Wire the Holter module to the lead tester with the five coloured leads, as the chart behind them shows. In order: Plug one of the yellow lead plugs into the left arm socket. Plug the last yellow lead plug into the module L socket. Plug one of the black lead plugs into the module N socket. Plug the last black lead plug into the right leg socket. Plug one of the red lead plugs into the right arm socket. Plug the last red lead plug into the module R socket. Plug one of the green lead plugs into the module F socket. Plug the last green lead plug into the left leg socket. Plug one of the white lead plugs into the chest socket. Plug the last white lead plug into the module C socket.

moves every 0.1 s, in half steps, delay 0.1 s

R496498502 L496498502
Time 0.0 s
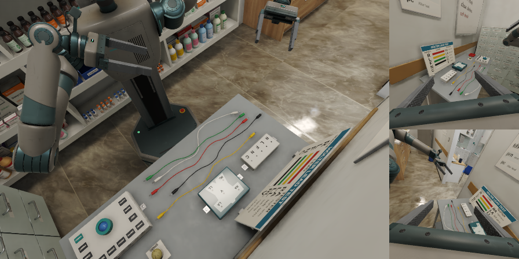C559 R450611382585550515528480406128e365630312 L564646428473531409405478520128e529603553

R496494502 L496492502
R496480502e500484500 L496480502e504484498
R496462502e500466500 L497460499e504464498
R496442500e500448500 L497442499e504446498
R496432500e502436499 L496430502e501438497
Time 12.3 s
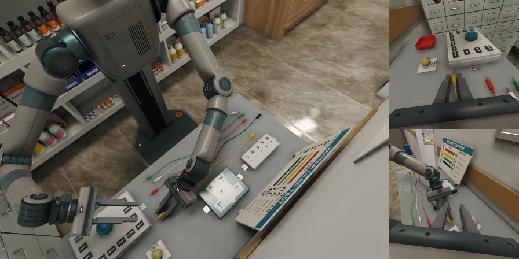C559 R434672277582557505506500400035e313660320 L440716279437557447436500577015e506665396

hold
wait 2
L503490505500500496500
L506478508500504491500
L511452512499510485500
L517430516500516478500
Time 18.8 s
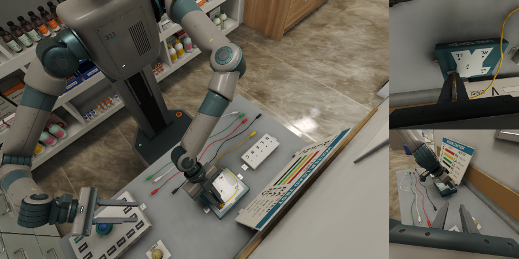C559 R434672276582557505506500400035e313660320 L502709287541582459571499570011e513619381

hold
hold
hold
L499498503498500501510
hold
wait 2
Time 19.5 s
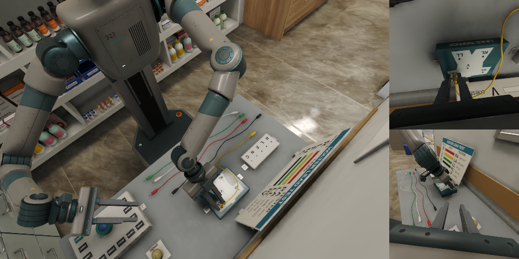C559 R434672277582557505506500400035e312660320 L501709287541582459571500570021e514618381

hold
hold
L500498504
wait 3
L496488506
L490478512
L480458523
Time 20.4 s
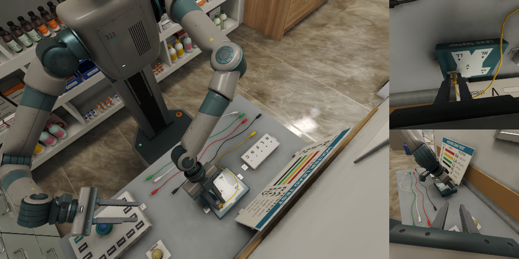C559 R434672277582557505506500400035e313660320 L501708287541582459571500570021e514618381

L473442534
R503496505 L472428546500496504500
R506496508 L478422554498490510504
R522494520500496500500 L496430563495480521500
R540492535500494500500 L514442571491470531504
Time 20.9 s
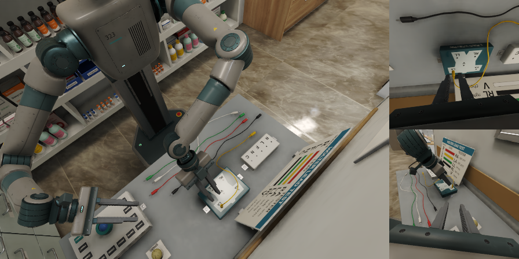C559 R434672277582557505506500400035e313660320 L496696294540582459569502572025e518610383

R567488558500488500500 L535456578488460542500
R591484577498484501500 L548464581485454550503
R609482590498482501500 L556470584485450555500
R618484599498480501500 L559474585484450557500
R620492603500480500500e617542470 L561476585484448557500
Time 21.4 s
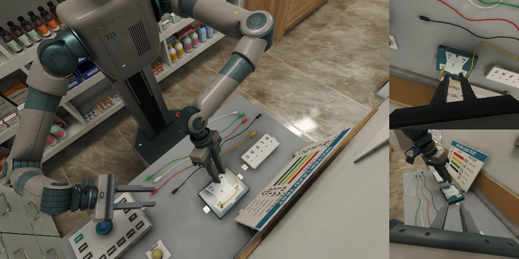C559 R450670290581557512515500401035e322663315 L503688309525588460541527587032e536607398

R620506603500480500500e624548479 L561478585483448556500
R620522603500480500500e625554490 L562480587483448556500
R619534601500480500500 L564482586483450556500
R619544601500480500500 L565484588483450556500
R618548599500480500500 L565484588483450556500
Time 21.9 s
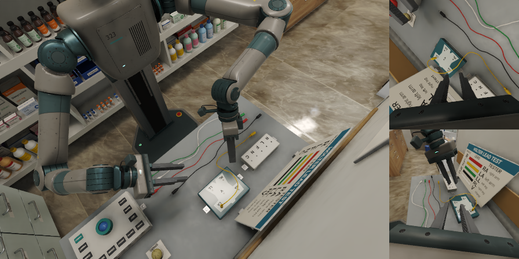C559 R474673310578558524529500404035e346672312 L516684327505589455494546589032e556613426

R616552600500480500500 L565486588483450556500
R615552598498480501500 L567484587484450557500
R615552598498480501500 L568484585484450557500
R615552598498480501500 L568482585483450556500e515524658
R615552598500482500500 L568482585483448556500e506518658
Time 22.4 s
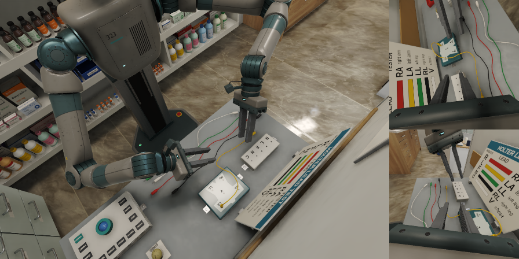C559 R498684330573558535543500410035e370681315 L529681344489582443446543572032e565621459

R612552598500482500500 L569482586484450553500e498510656
R612552596500482500500 L573482591485454550500
R607552591498482501500e615516549 L578480597487460545500
R598556583498486501500 L587480604488466538500
R585556571500488500500 L593480612491470531500
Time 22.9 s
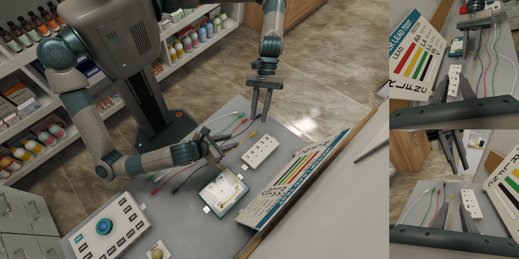C559 R521696350568559544555500416035e393686324 L544678362483570430414525545032e564623491

R567556553 L597480619493476526500
R548552536 L600478622494478523500
R531542522499500498500 L600478622493480522500
R518530513 L600478622493480522500
L594480614494482519500
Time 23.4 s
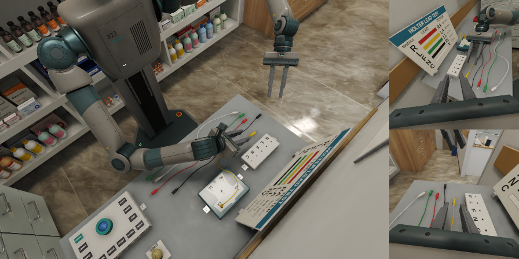C559 R533706359566559547558500419035e406688332 L564674387484562424405510528032e557619518

L584482603493484517500
L562486578496488513500
L543488554496490509500
L522492529
hold
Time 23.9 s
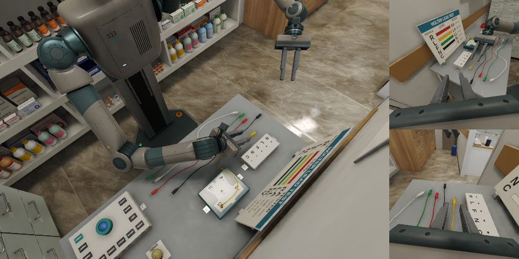C559 R534708360566559547558500419035e407689333 L579671405485558420402501519032e549614532

R497498499
hold
L498498501
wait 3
R495498498 L495498498
L494498496
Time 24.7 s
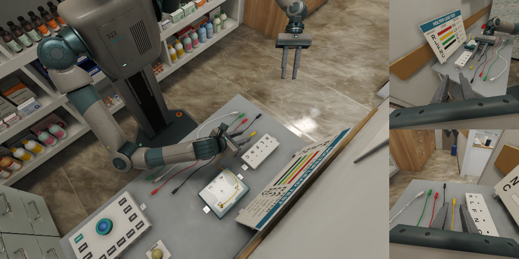C559 R534708360566559547558500418035e407689333 L580671406485557419402500518032e549614533

hold
hold
hold
R505502506500500500494
R515508512500500500487
R529518521
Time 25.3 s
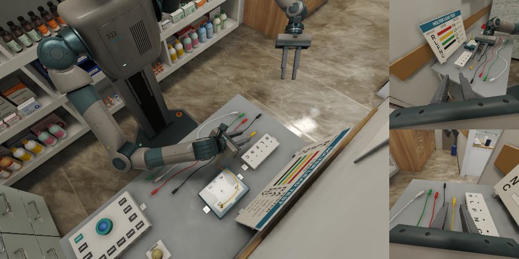C559 R534708360566559547558500418035e407689333 L579671405485557419402500518032e549614533

R538524526
R541528528500498500500
R537528528
R530524523
R520518517
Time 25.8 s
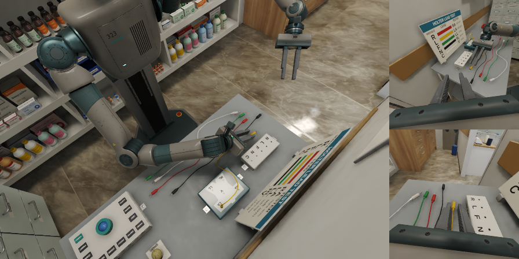C559 R541713365565559548559500419022e413688337 L579671405485557419402500518032e549614533

hold
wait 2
R498498501
hold
hold
R498500501
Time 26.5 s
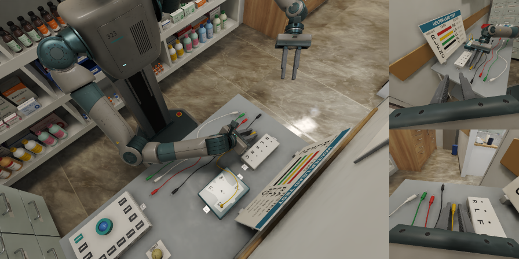C559 R544716367565559547559500419022e416688340 L579671405485557419402500518032e549614533

R498502501
R497506499
R497508499
R497508499
R498508501
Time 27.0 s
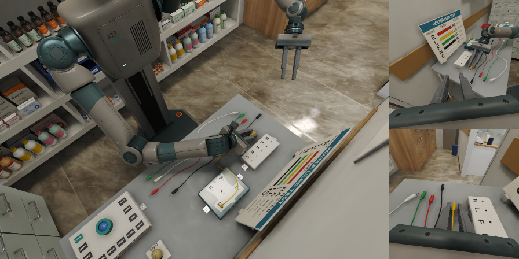C559 R544717367565559547559500419022e416689340 L579671405485557419402500518032e549614533

R498510501
R498498501
hold
hold
hold
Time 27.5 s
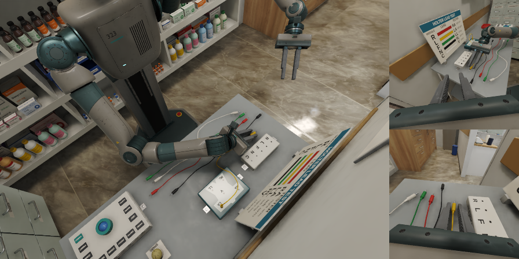C559 R544717367566559548559500419022e416689340 L579672405485557419402500518032e549614532

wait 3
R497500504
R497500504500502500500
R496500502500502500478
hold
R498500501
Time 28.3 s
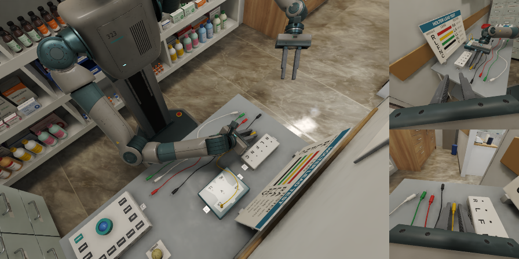C559 R544717367566559547558500419018e415689340 L579671405485557419402500518032e549614533

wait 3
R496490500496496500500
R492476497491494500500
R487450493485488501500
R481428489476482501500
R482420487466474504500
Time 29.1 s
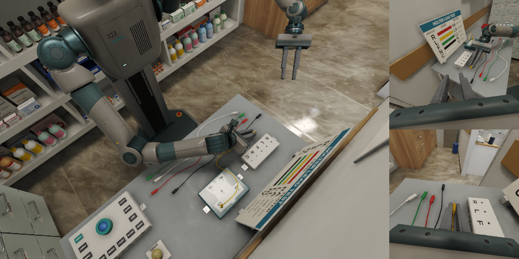C559 R543714367564561546560497420011e416687338 L579672405485557419402500518032e549614533

R484426486458468506500
R493444486451462505500
R499462485445456506500
R505476484441454508500
R506482481438454507500
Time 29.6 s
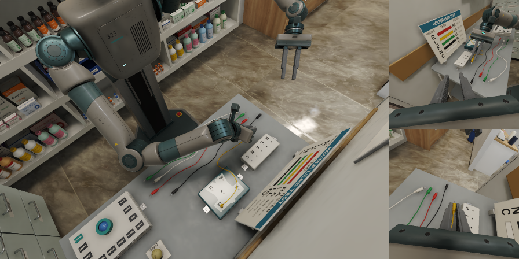C559 R542701364553575539576477439011e424673328 L579671405485557419402500518032e549614533

R508484480438454507500
R508482480438454507500e564424499
R510482479437454508500
R511482481437454508500
R511480478437454508500
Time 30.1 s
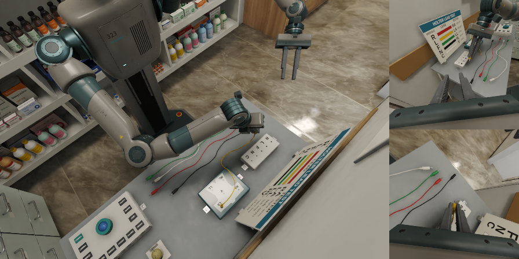C559 R544698360540590519591463481011e437657325 L579671405485557419402500518032e549614533

R511480478438454507500
R511478478438454507500
R511476478438452507500
R514476479438452507500
R515476481438454507500
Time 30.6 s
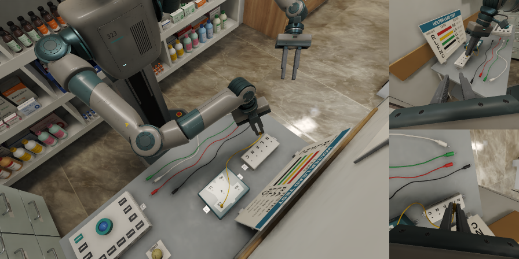C559 R547695356535593490591469527011e447643327 L579671405485557419402500518032e549614533

R517476480438454507500
R517480480442456505500
R516498478451462505500
R517520480462470504500e514502520
R513544482474482502500e511520521
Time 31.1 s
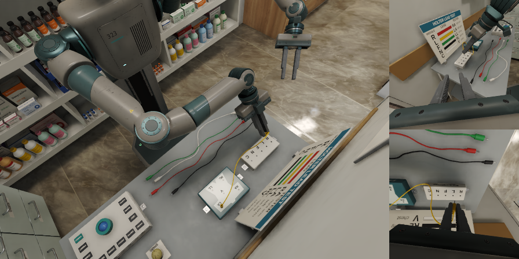C559 R551691352539585464577491563011e453632329 L579671405485557419402500518032e549614533

R512556485
R506548490
R502534495
hold
hold
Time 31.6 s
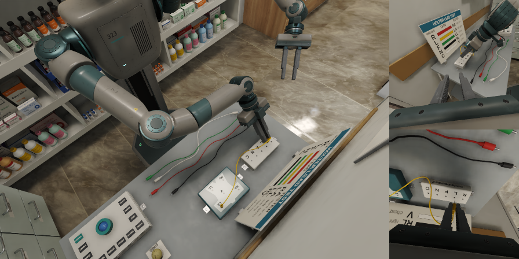C559 R554700349541581458572500569011e454636332 L579671405485557419402500518032e549614533

hold
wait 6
R497500499
R499504498
R498510496
R498512496
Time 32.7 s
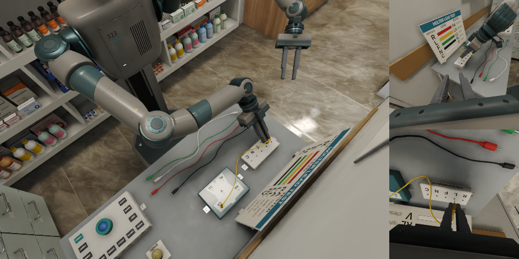C559 R554702349541581458572499569011e454637332 L579671405485557419402500518032e549614533

R498512496
R499510494
R501510493
R500510496
R499510498
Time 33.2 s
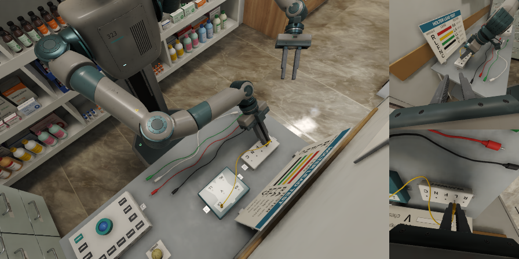C559 R554704348541581458572499569011e453638333 L579671405485557419402500518032e549614533

R496512502
R496514502
R496516502
R496518502
R496520502
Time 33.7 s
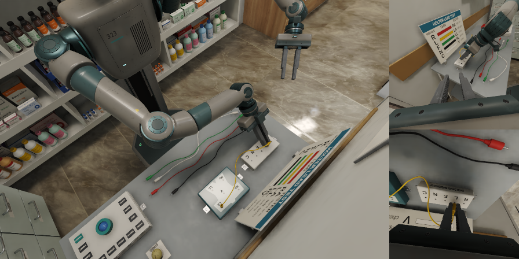C559 R554706347542580457572499569011e453639333 L579671405485557419402500518032e549614533

R496524502
R496526502
hold
R499500498500500500500
R497500499503500501500
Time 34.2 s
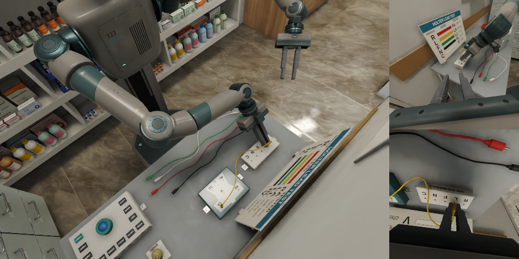C559 R554707348543579456572499569011e453640334 L579671405486557419402501518032e549614532

hold
hold
R497494499500500500500
hold
hold
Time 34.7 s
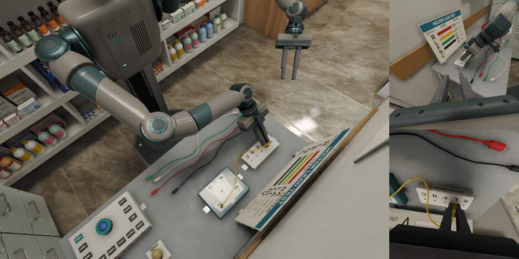C559 R554708348542580457572499569011e453640334 L579671405485557419402500518032e549614533

R497498499501498502500
R497504499
R497508499
R496512497500500500500
hold
hold
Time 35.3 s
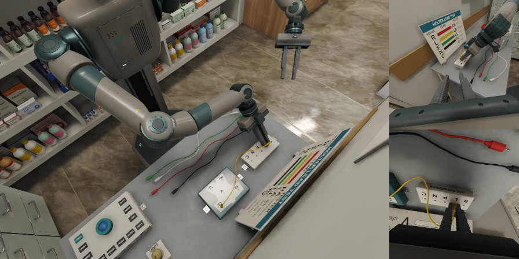C559 R554708348542580457572500570011e453640334 L579671405486557419402501518032e549614533

hold
R496512497
R496518497
R496522497
hold
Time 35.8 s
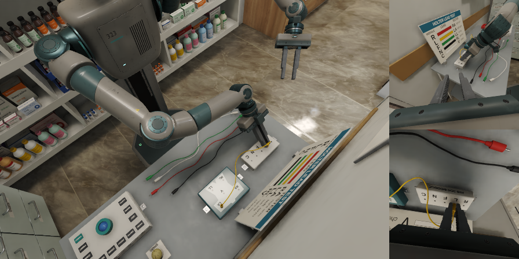C559 R554708348542580457572500570011e453640334 L579671405486557419402501518032e549614532

hold
hold
R496508497
R496494497
R496492497
hold
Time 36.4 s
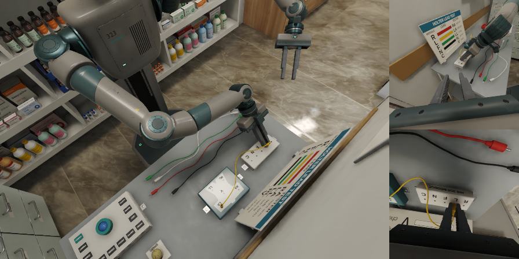C559 R554708348542580457572500570011e453640334 L579672405485557419402500518032e549614532

hold
hold
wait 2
R497496499
R497502499
R497506499
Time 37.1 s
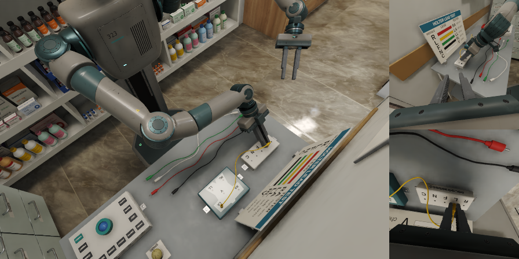C559 R554708348541581458572500570011e453639333 L579671405485557419402500518032e549614533

R497510499
R496512497
hold
R496506497
R496502497
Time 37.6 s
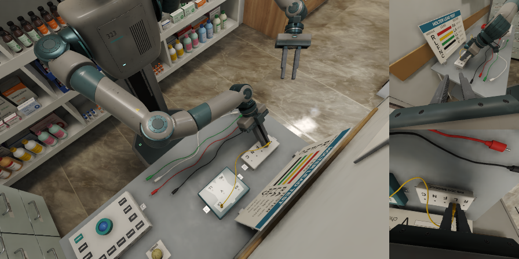C559 R554708348542580457572500570011e453640334 L579671405486557419402501518032e549614532

hold
hold
hold
hold
R497502499500500500510
hold
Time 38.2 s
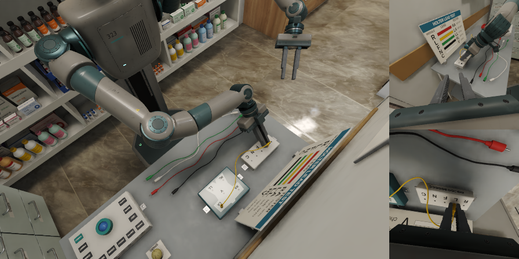C559 R554708348542580458572500570011e453640333 L579671405485557419402500518032e549614533

hold
R496498502
hold
hold
hold
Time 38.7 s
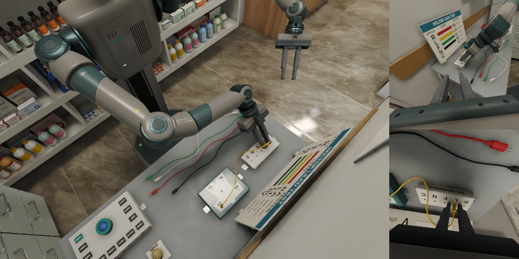C559 R554709347542580458572500570021e453640333 L579671405485557419402500518032e549614533

R493490504
R488480508
R480462519
R472448528
R464432536504504500500e498478487
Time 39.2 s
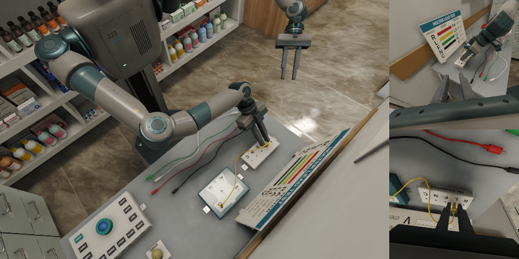C559 R553705349542580458572500570021e453639333 L579671405485557419402500518032e549614533

R460424541509506500505
R462424540520514499500
R468430539529520499505
R473444536542530499500
R479456533551536499500
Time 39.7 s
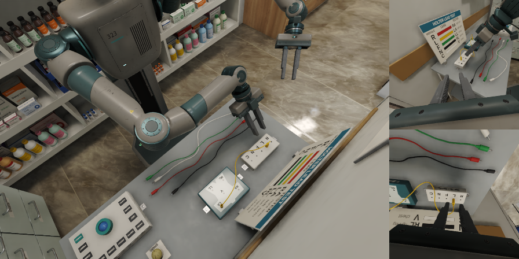C559 R546691357539584464577491564031e452634329 L579671405485557419402500518032e549614533

R482472531557542498500
R486486530559542497500
R489500530561542496500
R489512530561542496503e473564500
R489518532561542496500
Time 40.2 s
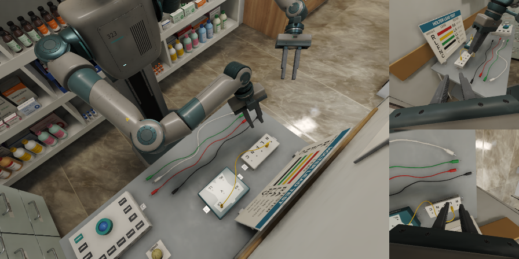C559 R543687363534594490590471532031e449638327 L579671405485557419402500518032e549614533

R489522530561542496500
R490522530561542496500
R491520531561542496500
R491518531561544496500
R493518530559544497500
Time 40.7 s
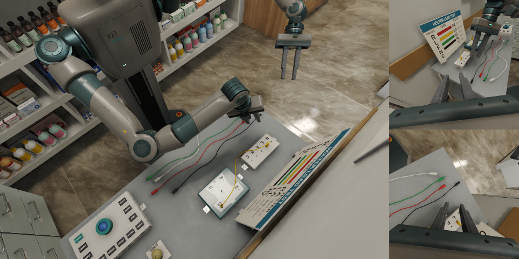C559 R541692369537591519593465489034e441653327 L579671405485557419402500518032e549614533

R492518529559542497500
R494516528561542496500
R494516528561542496500
R496516527560542494500e441592539
R497516524558542495500e442590545
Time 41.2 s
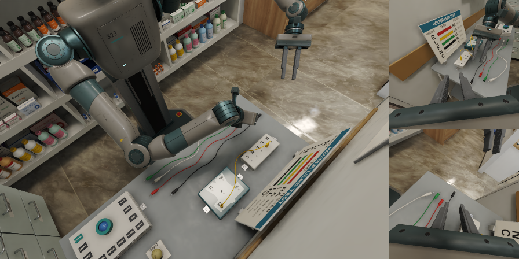C559 R540696375547577543583477449034e430669329 L579671405485557419402500518032e549614533

R499518525556540496500
R506526524547534496500
R511534526537526497500
R518542527523516497500
R522542525
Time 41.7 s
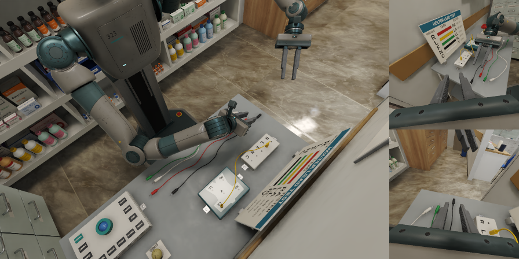C559 R542701380560560553568497426034e420685338 L579671405485557419402500518032e549614533

R521536519
R515526512502502499500
hold
hold
R498500501
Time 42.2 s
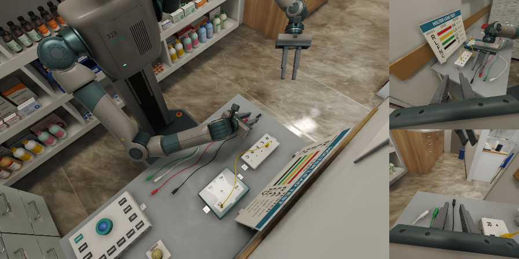C559 R545708384562557554566500425034e420688344 L579671405485557419402500518032e549614533

hold
hold
R506504508500500500494
R515512517500500500488
R530522528
R538530535
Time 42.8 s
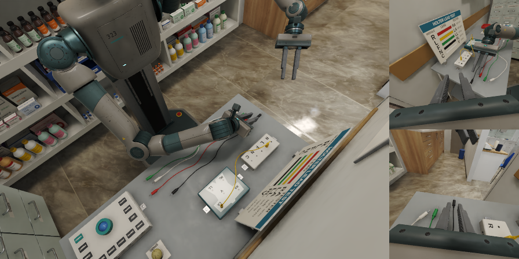C559 R547709385562557554566500424022e421688345 L579671405485557419402500518032e549614533

R540532535
R534532532
R523524522
R511518512
hold
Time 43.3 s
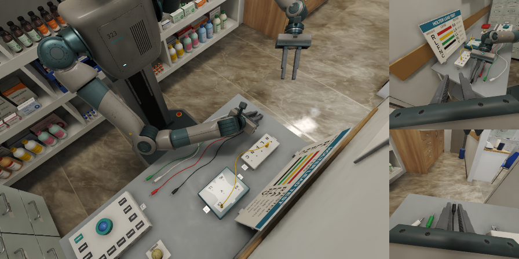C559 R554715391562557554566500425022e427688351 L579671405485557419402500518032e549614533

hold
R498500501
R498498501500498500478
hold
hold
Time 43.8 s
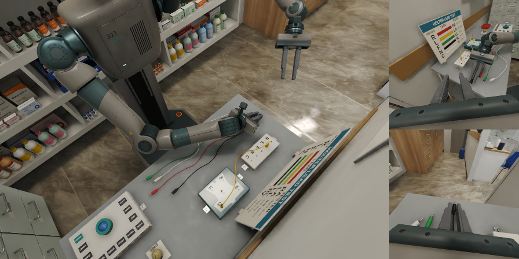C559 R555717392562557554566500425011e428688352 L579671405485557419402500518032e549614533

hold
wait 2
R495488498496498500500
R494476496491496500500e508490494
R487452491485490501500e516476478
R482432487479484502500e523460466
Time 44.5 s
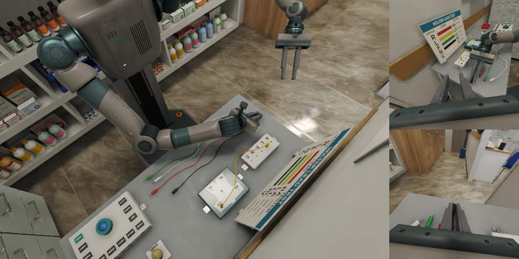C559 R554715392561558554567499426011e429687351 L579671405485557419402500518032e549614533

R477422478469478505500e533442450
R476428470462472504500
R476444458454466506500
R476462449447462507500
R476474440441460508500
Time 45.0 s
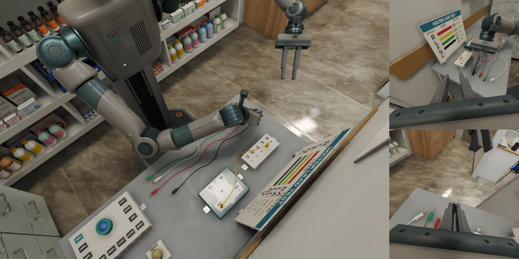C559 R551703387552570548577485438011e434677342 L579671405485557419402500518032e549614533

R475482437439458508500
R474484432438458507500
R476486431438458507500
R477486429438458507500
R478484430439458508500
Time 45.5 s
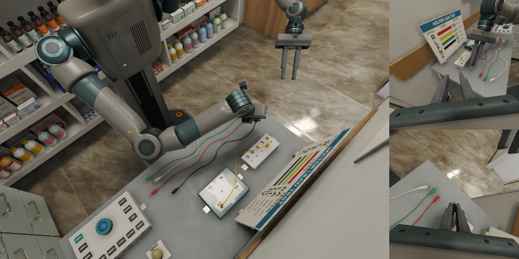C559 R547699374538588528591469473011e441660332 L579671405485557419402500518032e549614533

R480482429437458509500
R480480429437458508500e524434486
R480478429438458507500e518442486
R480478429438458507500
R482478429438458507500
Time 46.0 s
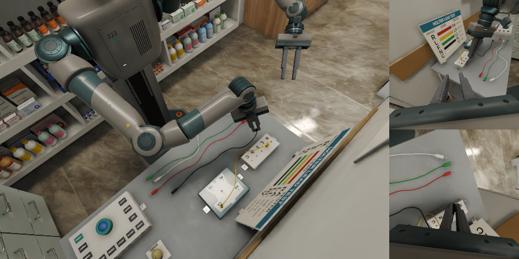C559 R543696360530595497594471515011e446645328 L579671405485557419402500518032e549614533

R483478430438458507500
R485478431441458508500
R487484435443462507500
R492502441452468507500
R497526450462476506500
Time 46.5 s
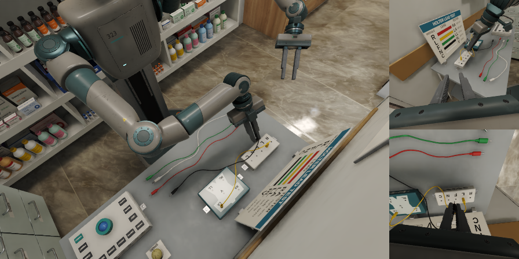C559 R541692346532588466585489551011e447635323 L579671405485557419402500518032e549614533

R502544463477484503500
R503554476
R503546487
R502530495
R500514500
